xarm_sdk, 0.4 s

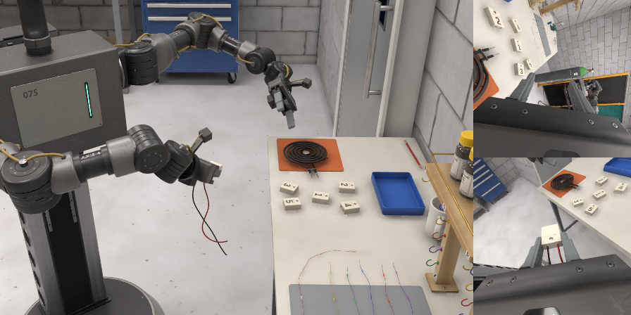R 419 262 174, -39 72 -57, 91 41 -10, 35. L 304 607 173, 83 -52 -20, -11 -50 86, 66. Camera 1443 -380 952, -69 49 -52, 58 82 0
right.set_servo_cartesian([419.2, 262.0, 173.6, -170.2, -54.5, 106.3])
right.set_gripper_position(268)
left.set_servo_cartesian([304.0, 607.1, 173.1, 103.1, -28.2, 51.4])
left.set_gripper_position(508)

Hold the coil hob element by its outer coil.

right.set_servo_cartesian([419.3, 261.8, 173.7, -170.2, -54.6, 106.3])
right.set_gripper_position(130)
left.set_servo_cartesian([257.0, 655.4, 142.8, 101.0, -15.2, 65.5])
